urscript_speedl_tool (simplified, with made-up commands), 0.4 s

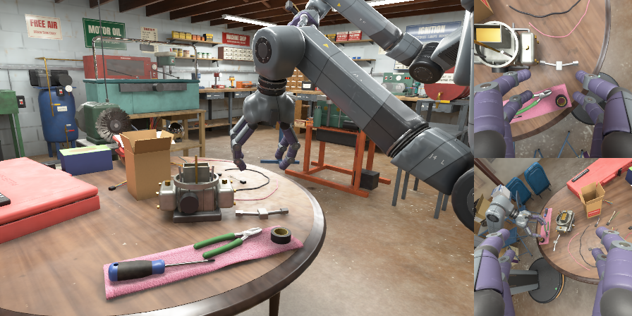R 159 -89 1046, -51 60 -62, -48 40 78, 151, tips 22 -87 176, 22 87 176, -22 87 176, -22 -87 176. L 63 198 717, -5 94 34, 99 0 14, 80, tips 22 49 176, 22 -49 176, -22 -49 176, -22 49 176. Camera 385, 0 27 96, 100 -2 0

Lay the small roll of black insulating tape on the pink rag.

halt
